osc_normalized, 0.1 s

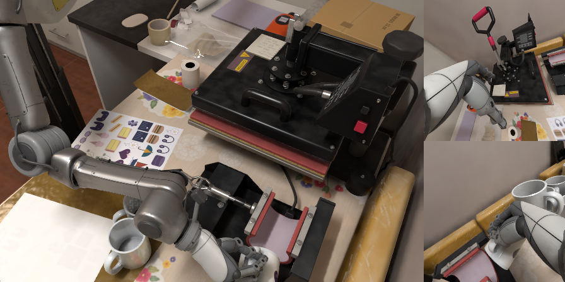R 666 -651 182, 78 34 -53, 35 -93 -8, 0, tips 19 52 131, 26 58 135, 7 57 135, -11 43 126. L 484 -65 583, 0 0 -100, -100 0 0, 104, tips 9 10 133, 25 -112 135, 6 -113 135, -11 -113 131. Camera 584 -931 886, -4 65 -76, 100 6 0

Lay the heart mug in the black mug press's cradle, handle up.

[0.007, -0.001, -0.008, 0.022, 0.015, -0.028, 1.00, 0.000, 0.000, 0.000, 0.000, 0.000, 0.000, 0.005, -0.006, 0.000, 0.001, -0.008, 0.000, 0.000, 0.000, 0.000, 0.000, 0.000, 0.000, -1.00, 0.000, 0.000, 0.000, 0.000, 0.000, 0.000, 0.000, 0.000, 0.000, 0.000, 0.000, 0.000]
